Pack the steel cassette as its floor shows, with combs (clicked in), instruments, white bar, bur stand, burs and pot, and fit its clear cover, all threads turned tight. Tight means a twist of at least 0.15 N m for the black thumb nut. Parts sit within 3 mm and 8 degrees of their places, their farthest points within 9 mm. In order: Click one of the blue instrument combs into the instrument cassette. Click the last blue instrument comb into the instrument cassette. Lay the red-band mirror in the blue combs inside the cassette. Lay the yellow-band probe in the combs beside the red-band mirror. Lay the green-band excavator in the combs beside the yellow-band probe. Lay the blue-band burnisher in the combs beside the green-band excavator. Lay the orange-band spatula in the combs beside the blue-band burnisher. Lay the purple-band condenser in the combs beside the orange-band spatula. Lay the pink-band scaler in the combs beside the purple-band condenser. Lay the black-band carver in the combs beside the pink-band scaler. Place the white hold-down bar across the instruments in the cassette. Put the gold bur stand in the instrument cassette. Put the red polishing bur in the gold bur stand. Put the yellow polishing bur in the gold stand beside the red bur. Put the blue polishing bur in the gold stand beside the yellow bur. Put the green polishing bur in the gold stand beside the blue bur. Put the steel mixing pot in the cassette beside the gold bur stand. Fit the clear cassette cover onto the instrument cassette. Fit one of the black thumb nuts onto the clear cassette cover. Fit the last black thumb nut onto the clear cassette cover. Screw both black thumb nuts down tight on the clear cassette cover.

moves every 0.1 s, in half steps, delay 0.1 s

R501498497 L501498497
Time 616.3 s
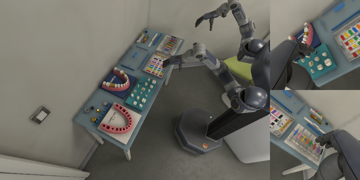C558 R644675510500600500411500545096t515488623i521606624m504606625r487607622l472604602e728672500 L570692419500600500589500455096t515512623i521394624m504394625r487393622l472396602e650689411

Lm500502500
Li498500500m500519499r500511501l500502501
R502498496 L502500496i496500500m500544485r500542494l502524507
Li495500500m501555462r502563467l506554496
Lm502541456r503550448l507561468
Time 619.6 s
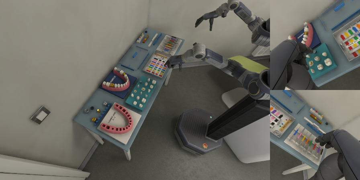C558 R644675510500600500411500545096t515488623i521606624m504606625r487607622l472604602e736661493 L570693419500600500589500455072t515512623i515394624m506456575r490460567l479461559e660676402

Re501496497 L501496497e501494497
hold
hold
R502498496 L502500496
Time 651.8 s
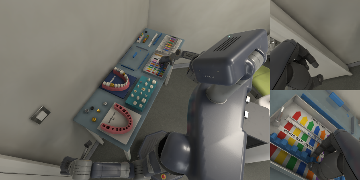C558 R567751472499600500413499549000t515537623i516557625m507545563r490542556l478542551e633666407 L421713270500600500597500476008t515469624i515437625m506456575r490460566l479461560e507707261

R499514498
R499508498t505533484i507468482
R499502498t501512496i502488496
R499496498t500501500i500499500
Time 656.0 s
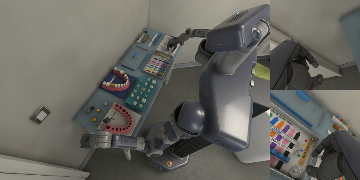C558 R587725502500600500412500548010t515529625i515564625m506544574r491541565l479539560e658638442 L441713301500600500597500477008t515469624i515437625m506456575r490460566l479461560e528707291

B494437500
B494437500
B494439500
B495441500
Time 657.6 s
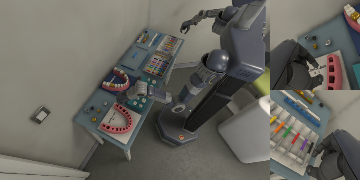C558 R628725564500600499412500548010t515529625i515564625m506544574r491541565l479539560e699638504 L482713363500600500597500477008t515469624i515437625m506456575r490460566l479461560e569707352

hold
hold
hold
hold
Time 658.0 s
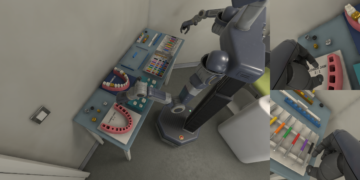C558 R628725564500600499412500548010t515529625i515564625m506544574r491541565l479539560e699638503 L482713363500600500597500477008t515469624i515437625m506456575r490460566l479461560e569707352

hold
R498498497i500501500
R487498499t500499500
R474496501
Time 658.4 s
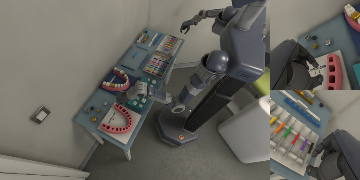C558 R628725564500600499412500548010t515529625i515564625m506544574r491541565l479539560e699638504 L482713363500600500597500477008t515469624i515437625m506456575r490460566l479461560e569707352

R452496504
R428498508e451482545
R410500510500502500500e433480558
R402504508e421482558 Le500500500
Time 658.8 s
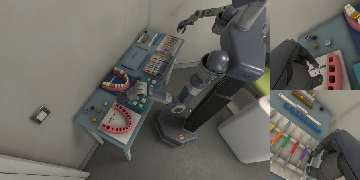C558 R618725565500600499412500548011t515528625i515565625m506544574r491541565l479539560e692636510 L482713363500600500597500477008t515469624i515437625m506456575r490460566l479461560e569707352

R400510510e415488553
R400516510
R400518510503502501500
R402526508
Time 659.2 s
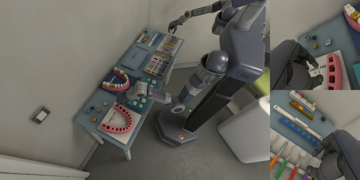C558 R595727568500600499413501549012t515528625i515565625m506544574r491541565l479539560e674634522 L482713363500600500597500477008t515469624i515437625m506456575r490460566l479461560e569707352

R405532509e403522527
R410534510
R422536507
R440534504
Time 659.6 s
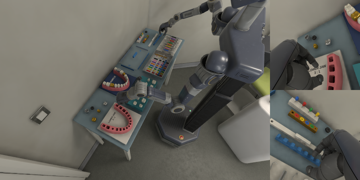C558 R574735571500600499413500550012t515528625i515565625m506544574r491541565l479539560e653639528 L482713363500600500597500477008t515469624i515437625m506456575r490460566l479461560e569708352

R463528503
R482518502
R494506499
R501500497
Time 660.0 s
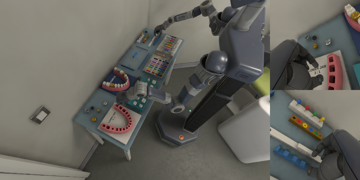C558 R564741572500600500413500550012t515528625i515565625m506544574r491541565l479539560e644647528 L482713363500600500597500477008t515469624i515437625m506456575r490460566l479461560e569708352

hold
R502498499500502500500
hold
R501498497
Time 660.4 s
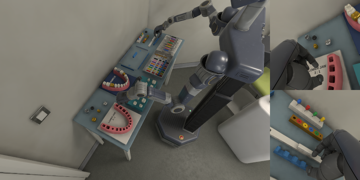C558 R564741572500600500413500550012t515528625i515565625m506544574r491541565l479539560e644647528 L482713363500600500597500477008t515469624i515437625m506456575r490460566l479461560e569708352

hold
R504500499
R511506509
R515514519
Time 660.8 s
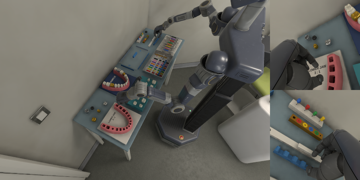C558 R565742572500600500414500550012t515528625i515565625m506544574r491541565l479539560e644647528 L482713363500600500597500477008t515469624i515437625m506456575r490460566l479461560e569708352

R515530519501498502500
R511542512
R508534504e487534492
R504520499
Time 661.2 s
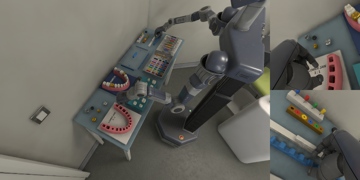C558 R567749576500600500413500550012t515528625i515565625m506544574r491541565l479539560e645657526 L482713363500600500597500477008t515469624i515437625m506456575r490460566l479461560e569708352

R501508497
hold
R502496499
Rt500505500i500496500
Rt500506500
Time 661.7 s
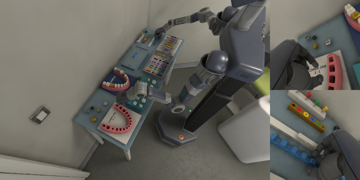C558 R567751576500600500413499550012t515528625i515565625m506544574r491541565l479539560e644659525 L482713363500600500597500477008t515469624i515437625m506456575r490460566l479461560e569707352

Rt500506500i500495500
Rt500502500
Rt500505499i500495499m500500499l500500499
Rt500502500i500498500l499500500
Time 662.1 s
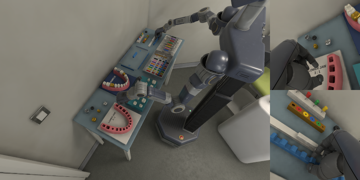C558 R567751576500600500413499550003t515534625i516560625m506544574r491541565l479539560e644659525 L482713363500600500597500477008t515469624i515437625m506456575r490460566l479461560e569707352

Rt500505499i501496499
Rt500508497i501492497m500500498r499500498l500500498
Rt501511496i502490496m500500497r499500497
Rt501510497i501491497m500500497l501501497
Rt501510497m500500497r500500497l501501497
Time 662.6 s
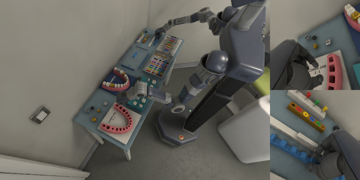C558 R567751576500600500413499550000t515536624i516558625m506544572r490541564l478539558e644658525 L482713363500600500597500477008t515469624i515437625m506456575r490460566l479461560e569707352

Ri501490497m500500497r500500497
R501494497t501510497m500500497l501501498
R501484497m500500497r500501497l500500498
R502474499m500500497l500500498
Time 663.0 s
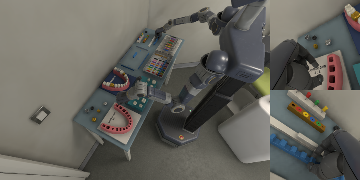C558 R567751576500600500413500550000t515536624i516558625m507544568r490540560l479540555e644658525 L482713363500600500597500477008t515469624i515437625m506456575r490460566l479461560e569707352

R502470499
R501470497m500500497r500501498l500501498
R502480496
hold
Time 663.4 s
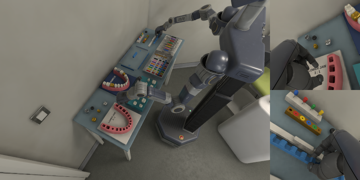C558 R567745576499600500413499550000t515536624i516558625m507545565r490542558l478541553e646654527 L482713363500600500597500477008t515469624i515437625m506456575r490460566l479461560e569707352

Rm500501498r500501499l500501499
hold
R499498496
R498494487
R495488472
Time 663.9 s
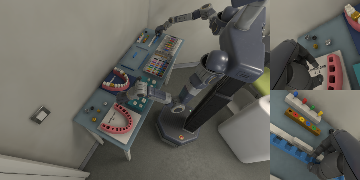C558 R567744576500600500413500550001t515536624i516558625m507546562r490543556l478542551e646653527 L482713363500600500597500477008t515469624i515437625m506456575r490460566l479461560e569707352

R492482450
R490478432
R490482439e470432506
R493488454e464444500
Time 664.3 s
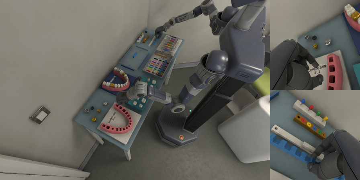C558 R565741566499600500413499549001t515536624i516558625m507546562r490543556l478542551e645642528 L482713363500600500597500477008t515469624i515437625m506456575r490460566l479461560e569707352

R496490462e454448497
R495490465e444444492
R497494456497500499500e493486500
R493490447e558536507
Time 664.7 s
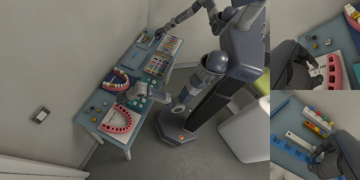C558 R564740557500600500413499549001t515536624i516558625m507546562r490543556l478542551e634629528 L482713363500600500597500477008t515469624i515437625m506456575r490460566l479461560e569707352

R493488425500502500500e589572507 Le497500499
R487480410e569572499
R483482403503502501500e535556495
R482488399e511548495
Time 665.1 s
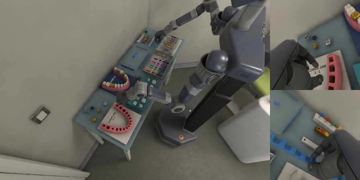C558 R562737542500600499413500550001t515536624i516558625m507546562r490543556l478542551e649640528 L482713363500600500597500477008t515469624i515437625m506456575r490460566l479461560e569707352

R481494397501500502500e498548494
R483498396e488548493
R484502395e476548492
R484504395e464550490
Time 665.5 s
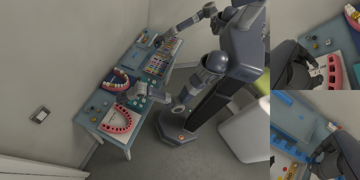C558 R558736520499600500414499550001t515536624i516558625m507546562r490543556l478542551e650651527 L482713363500600500597500477008t515469624i515437625m506456575r490460566l479461560e569707352

R483508396500500500500t502510497e455552487
R484512397e450554483
R486514401e447552478
R487516410e447548475
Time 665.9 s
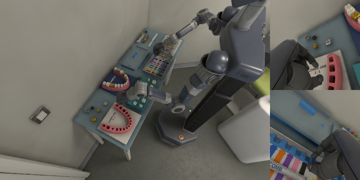C558 R554737497499600500414499551001t516536624i516558625m507546562r490543556l478542551e641662524 L482713363500600500597500477008t515469624i515437625m506456575r490460566l479461560e569707352

R491520429e456542474
R494524451e468534478
R498524475e483522485
R500518490e493512493
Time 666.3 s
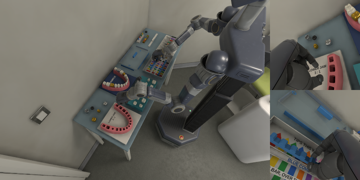C558 R551742481499600501414499551001t516536624i516558625m507546562r490543556l478542551e632671519 L482713363500600500597500477008t515469624i515437625m506456575r490460566l479461560e569707352

Re498504497
hold
hold
hold
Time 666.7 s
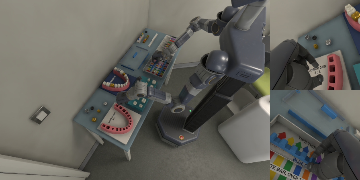C558 R551744480499600500414499551001t516536624i516558625m507546562r490543556l478542551e631673518 L482713363500600500597500477008t515469624i515437625m506456575r490460566l479461560e569707352

hold
hold
R503500501
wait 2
R503506501494498492500
R501514502489496483500
R498516501490496485500
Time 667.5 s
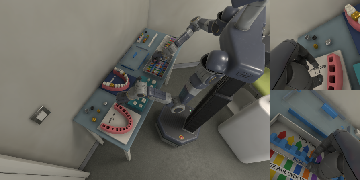C558 R551745480502600499413502550001t516536624i516558625m507546562r490543556l478542551e631673518 L482713363500600500597500477008t515469624i515437625m506456575r490460566l479461560e569707352

R500516500493498490500
R501510502
R499506503
R499504503501500502500
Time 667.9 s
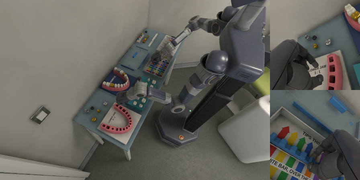C558 R551749481510599493413512548001t516536624i516558625m507546562r490543556l478542551e629671518 L482713363500600500597500477008t515469624i515437625m506456575r490460566l479461560e569707352

R501502502503500505500
R504504499507500507500e503506498
R505504497508500512500i501492497
R507502496509500513500
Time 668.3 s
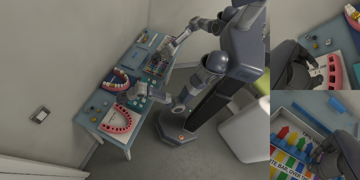C558 R551750481507600496413508548001t516535625i516557625m507546562r490543556l478542551e630672518 L482713363500600500597500477008t515469624i515437625m506456575r490460566l479461560e569707352

R508500494506500513500
R507500496503500508500
hold
hold
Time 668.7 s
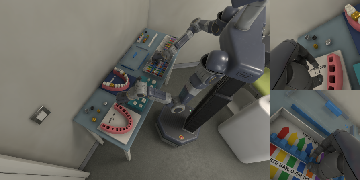C558 R552750480498600501413498548001t516536624i516558625m507546562r490543556l478542551e633675517 L482713363500600500597500477008t515469624i515437625m506456575r490460566l479461560e569707352

Rt502514495i503485495m500499501
R502502499t503528487i505472486m500499502r500500501l501499501
Rt506541476i509460474
Rt506542474i508459472
Ri509459472m500500499r500500499
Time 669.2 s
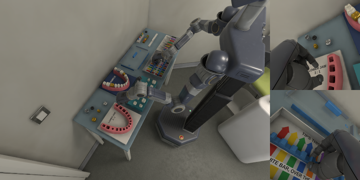C558 R552750480498600501413498549000t516538624i516558625m507545564r490543557l478541552e633675517 L482713363500600500597500477008t515469624i515437625m506456575r490460566l479461560e569707352

R502502499l500501499
R502506499
R500512500
R501518502
R503522501
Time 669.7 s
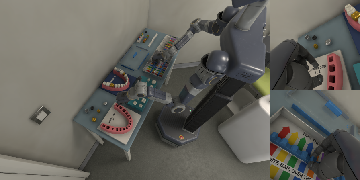C558 R552750480498600501413498548000t515539623i516558625m507545563r490543556l478542551e633676517 L482713362500600500597500477008t515469624i515437625m506456575r490460566l479461560e569707352

R503526501
R500526500
Re491504497
R501524502501500497500
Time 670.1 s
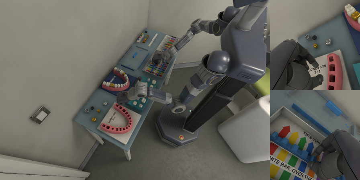C558 R552751480497600501413497549000t515539623i516559624m507545563r490543556l478542551e633677516 L483713362500600500597500477008t515469624i515437625m506456575r490460566l479461560e569707352

hold
hold
R501516502
R501510502t506538478i509460476m500501500r499501499
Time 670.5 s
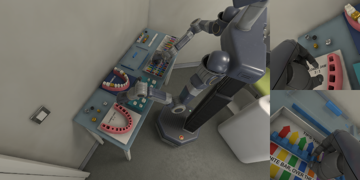C558 R552751480497600502413497548000t515539623i516559624m507545563r490543556l478542551e633676516 L483713362500600500597500477008t515469624i515437625m506456575r490460566l479461560e569707352

R500504500t505531484i507466482
R500498500t504527487i506470486
R500498500t503523490i505474489
Rt503521491i504478491
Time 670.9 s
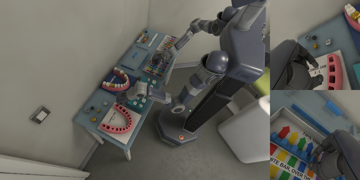C558 R552750480498600501413498549000t515538623i516558625m507545563r489543556l478542551e632676517 L482713363500600500597500477008t515469624i515437625m506456575r490460566l479461560e569707352

Rt502517493i503482493
Rt502514495i503486495
Rt501510497i502490497
Rt501504499i501496499
R502500499t500500499i499501500
Rt500499500i499502500
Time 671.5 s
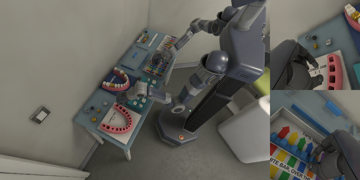C558 R552750480498600501413498549001t515537624i516559625m507545563r489543556l478542551e632676517 L482713363500600500597500477008t515469624i515437625m506456575r490460566l479461560e569707352

Rt500497500i500503500
Rt500496500i500503500
Ri500503500
Rt500496500i499501500m500500503r500499502l500500502
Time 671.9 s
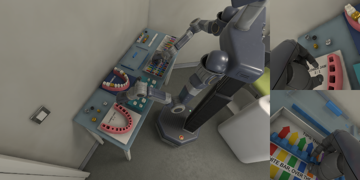C558 R552750480498600501413498548005t515534624i516562625m507545563r489543556l478542551e632676517 L482713363500600500597500477008t515469624i515437625m506456575r490460566l479461560e569707352

Rm500498507r500498506l501498505
R503496501t500498501m500497506r500498504l501497505
R503492501m499499506r500498506l501498505
R504478502m499501504r500499505l500500503
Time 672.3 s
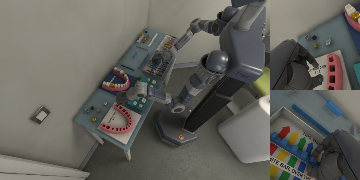C558 R552750480498600501413498548008t515530624i515564625m507543569r490541560l478540555e633675517 L482713363500600500597500477008t515469624i515437625m506456575r490460566l479461560e569707352

R506466506500504500500t500501500i500499500m499501505r500499505l500500503
R516456520498512501500m500500502r500500502e513480513
R529450539500522500500m500500502r500500501e528476517
R545452559500534500500e545482513
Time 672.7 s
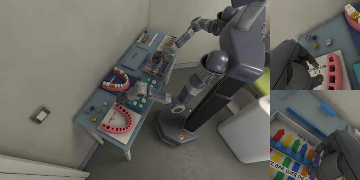C558 R553744482498600501415498552008t515530624i515563626m506543574r490540566l478539559e635673519 L482713363500600500597500477008t515469624i515437625m506456575r490460566l479461560e569707352

R556458573499542498500l501500501e559486509
R561468579497546499500e564488505
R562474584500548500500e562490502
R565484586500550500500e560494496
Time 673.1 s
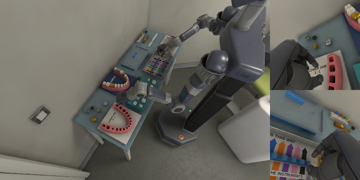C558 R564734498498600500434499575008t515530624i515563626m506544574r490540566l479539560e647669521 L482713363500600500597500477008t515469624i515437625m506456575r490460566l479461560e569707352

R565494586499550498500e555496492
R564498587499550498500e550500488
R565500589502552499500e544502487
R565502586502552499500e538502489
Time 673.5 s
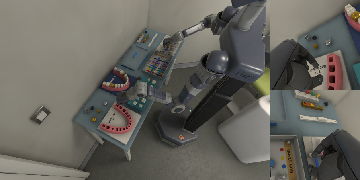C558 R578732517499600500467500594008t515530624i515563626m506544574r490540566l479539560e661668519 L482713363500600500597500477008t515469624i515437625m506456575r490460566l479461560e569707352

R565504586499550498500e533504488
R564504587499550498500e527504489
R564506587500550500500e519504489
R564510587502550499500e512506492
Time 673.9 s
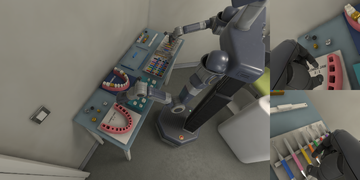C558 R592733537500600500505500600008t515530624i515563626m506544574r490540566l479539560e669669517 L482713363500600500597500477008t515469624i515437625m506456575r490460566l479461560e569707352

R563514583502550499500e504508495
R555520571500544500500e498510497
R545522559500534500500e493510497
R529518539502522499500
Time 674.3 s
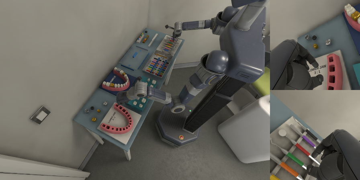C558 R606737555500600500541500591008t515530624i515563626m506544574r490540566l479539560e671670515 L482713363500600500597500477008t515469624i515437625m506456575r490460566l479461560e569707352

R515512519502512499500
R506506506
hold
hold
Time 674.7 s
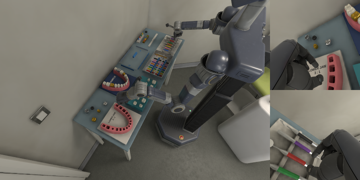C558 R610740561500600500551500586008t515530624i515563626m506544574r490540566l479539560e669672515 L482713363500600500597500477008t515469624i515437625m506456575r490460566l479461560e569707352

hold
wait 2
R499498496
hold
hold
